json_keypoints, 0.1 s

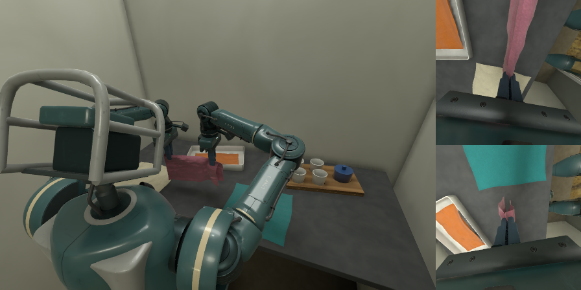R 439 -62 177, 0 0 -100, -100 -1 0, 2. L 434 130 176, 0 0 -100, -100 0 0, 2. Base. Camera -192 -335 635, 81 32 -49, 33 -94 -6
{"right": {"points": [439.0, -61.3, 296.6, 449.9, -61.7, 176.6, 427.7, -62.0, 176.6]}, "left": {"points": [434.4, 130.0, 295.9, 423.5, 130.0, 175.9, 445.5, 129.9, 175.9]}, "base": [0.0, 0.0, 0.000]}

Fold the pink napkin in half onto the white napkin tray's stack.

{"right": {"points": [439.0, -61.3, 296.6, 448.8, -61.7, 176.6, 428.8, -62.0, 176.6]}, "left": {"points": [434.4, 130.0, 295.7, 424.2, 130.0, 175.7, 444.7, 130.0, 175.7]}, "base": [6.9, -4.9, 0.012]}
